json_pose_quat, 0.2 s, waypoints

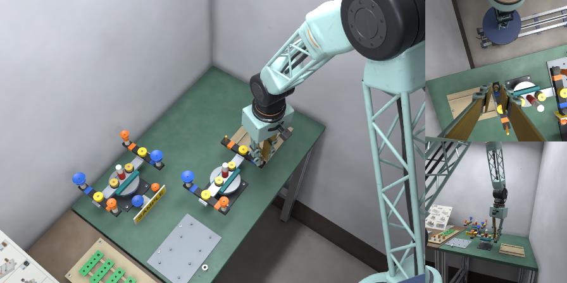R 560 -217 145, 0 0 -100, 38 93 0, 24. Base. Camera 240 432 1312, 34 -43 -84, -80 -60 -1
{"arm": {"position": [0.560, -0.217, 0.145], "rotation": [0.000, -0.193, -0.981, 0.001], "gripper": 0.024}, "base": [0.000, 0.000, 0.000]}

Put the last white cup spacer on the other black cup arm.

{"arm": {"position": [0.558, -0.205, 0.184], "rotation": [0.001, -0.189, -0.982, 0.001], "gripper": 0.031}}
